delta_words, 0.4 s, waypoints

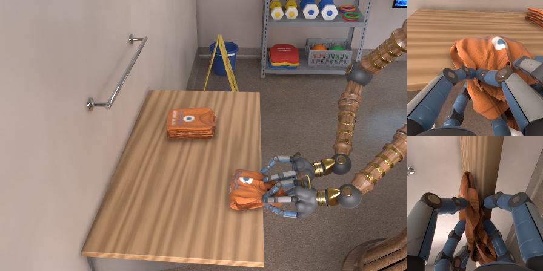R 212 1063 1210, -98 20 -5, 18 68 -71, 50, tips 0 -33 179, 36 0 178, 0 36 179, -37 0 178. L 201 1066 1100, -92 30 26, -4 -72 70, 4, tips 0 14 179, 13 2 180, -2 -9 180, -14 -2 179. Base. Camera 1080, -2 57 82, 100 3 0

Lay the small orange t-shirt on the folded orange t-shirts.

R left 2 down 3 near 7 ccw 1 tipright 3 close 14t500508500i495500500m500493500r505500500 L near 1 tipaway 1 cw 2 close 4t500474483i463498472m502538471r535503474 B500500500
